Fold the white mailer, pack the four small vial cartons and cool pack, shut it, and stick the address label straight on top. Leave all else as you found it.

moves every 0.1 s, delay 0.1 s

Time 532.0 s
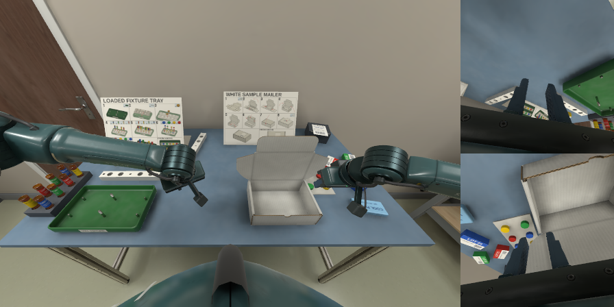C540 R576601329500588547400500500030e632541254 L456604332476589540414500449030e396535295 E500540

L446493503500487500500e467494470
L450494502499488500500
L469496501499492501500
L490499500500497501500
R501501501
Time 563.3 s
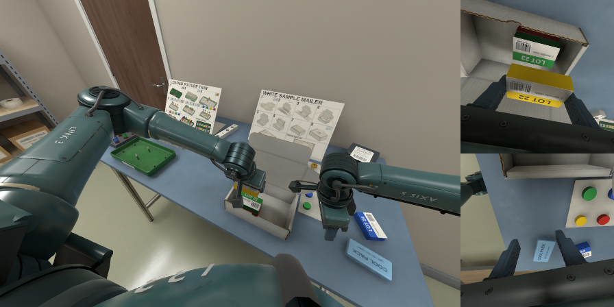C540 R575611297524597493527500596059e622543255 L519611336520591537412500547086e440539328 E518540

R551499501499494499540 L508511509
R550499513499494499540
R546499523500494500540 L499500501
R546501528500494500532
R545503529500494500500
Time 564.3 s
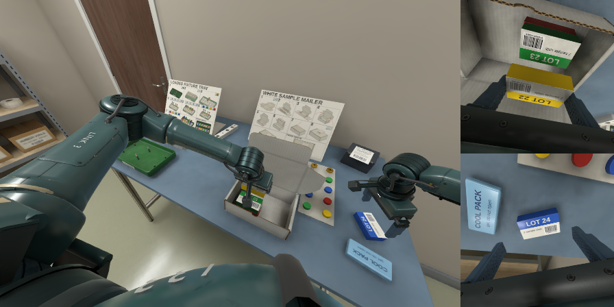C540 R619620311526597497510500599110e628546244 L523615339520590537412500548086e442541328 E518540

R499500500
hold
L503505504
L507515512
L508523513
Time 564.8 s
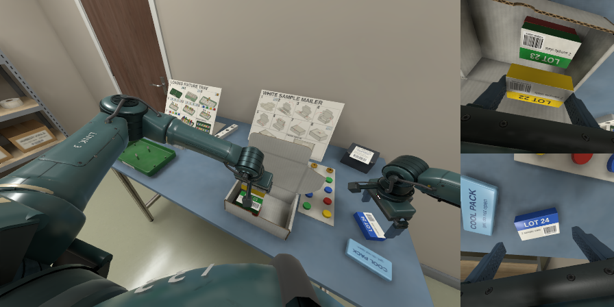C540 R619620311526597498510500599110e628546244 L524617341520590537412500548086e444542328 E518540

L504524507
L501523502500500500500
L501523501
L501524501
L501524501
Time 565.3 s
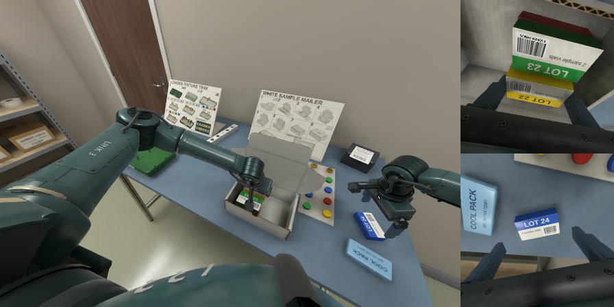C540 R619620311526597498510500599110e628546244 L526630344520591537412500548086e447550328 E518540

L500518500
L500508500
L500501501
hold
hold
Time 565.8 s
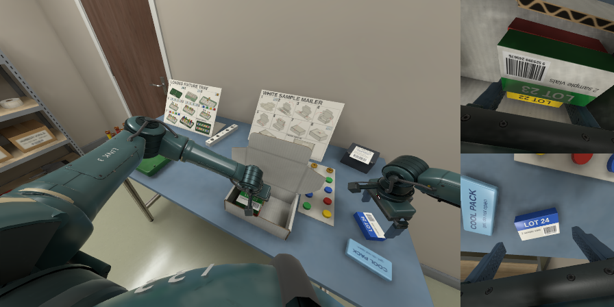C540 R619620311526597498510500599110e628546244 L526636344520591537412500548086e448553327 E518540

R506514500 L500500500500500500510
R512528500 L500496500500500500509
R512532500 L500478500
R507527500 L500458500e494473503
R503523500500500500500e498506502 L499448500e492466502
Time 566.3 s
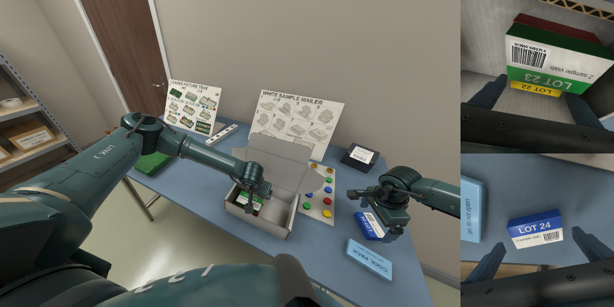C540 R624632311526597497510500599110e627551245 L526627344520591537412500548095e446547328 E518540

R501520500e497506505 L499451499
R501512500 L500470500
L501490500
hold
R500500500500500500460
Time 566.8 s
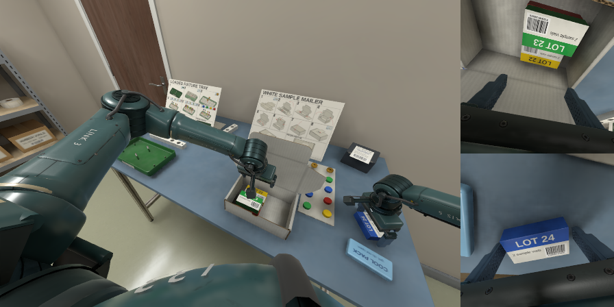C540 R624637311526597497510500599110e626552246 L526612344520591537412500548095e444538328 E518540

R500500500500500500460
R500500500500500500460
R500500500500500500460
R500500500500500500460
R500500500500500500490
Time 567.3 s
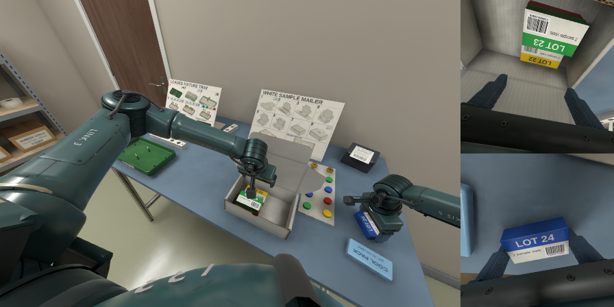C540 R624637311526597497510500599086e626552246 L526613344520591537412500548095e444538328 E518540

R500500500500500500490
R500500500500500500490
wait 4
R500478500 L490496502496494499460
R499457500 L480492504492488498460
R494447498 L476490504491485497460
R488452495500499500500 L477490503491485497460
R477465489499494500500 L478491503490485497464
